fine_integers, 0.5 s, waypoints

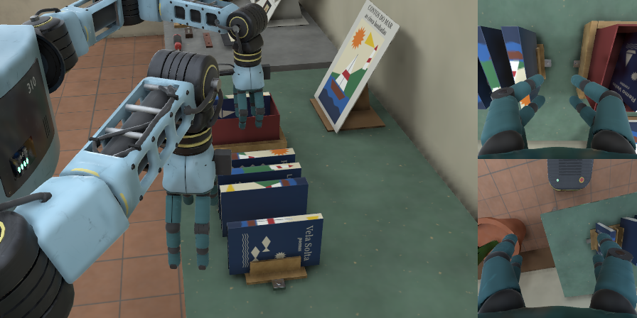R 392 -125 282, 0 0 -100, 0 100 0, 112, tips 19 -66 131, 19 66 131, -19 66 131, -19 -66 131. L 442 383 180, 1 0 -100, -20 98 0, 38, tips 19 27 131, 19 -27 131, -19 -27 131, -19 27 131. Base. Camera 496 -691 764, -6 84 -55, 100 6 -2
39190,-12504,28242,-4,-31396,19,11170,1857,-6585,13116,1857,6569,13122,-1857,6569,13122,-1857,-6569,13122,44235,38279,17968,-3210,31190,-14,3827,1857,2712,13072,1857,-2735,13110,-1857,-2738,13116,-1857,2724,13103,0,0,0

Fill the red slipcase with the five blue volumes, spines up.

39181,-12541,28250,-4,-31386,4,11170,1857,-6583,13117,1857,6567,13123,-1857,6567,13123,-1857,-6567,13123,45751,30647,14120,-3224,31274,-17,3811,1857,2667,13042,1857,-2712,13121,-1857,-2719,13127,-1857,2717,13106,14,-10,-3
